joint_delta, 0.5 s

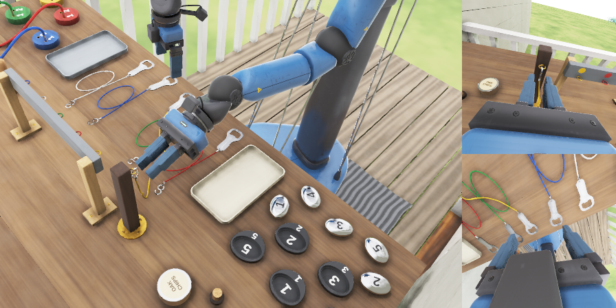R joints -25 25 85 0 -110 25, 531 -5 122, 0 0 -100, 0 -100 0, 94. L joints 8 12 84 -23 -26 -156, 712 340 170, 90 30 -31, 31 -95 0, 21. Torso joints 784. Camera 839 829 833, -34 -53 -78, -89 46 8

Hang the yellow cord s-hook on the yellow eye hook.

R500500499500500500500 L504537433483529519500
